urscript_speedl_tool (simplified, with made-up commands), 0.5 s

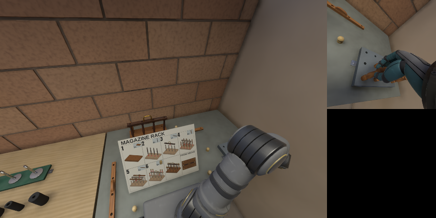R 464 597 338, 1 100 5, 23 -5 97, 11, tips 13 28 104, 20 50 105, 5 53 105. Base. Camera 719, 0 61 79, 100 0 0

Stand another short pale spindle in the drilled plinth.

speedl(in_tool([0.000, 0.004, -0.083, 0.00, 0.00, 0.00]), a=5)
rq_move(255)
set_thumb([0.000, 0.000, 0.000])
set_index([0.000, 0.000, 0.000])
set_middle([0.000, 0.000, 0.000])
set_base([0.000, 0.000, 0.000])
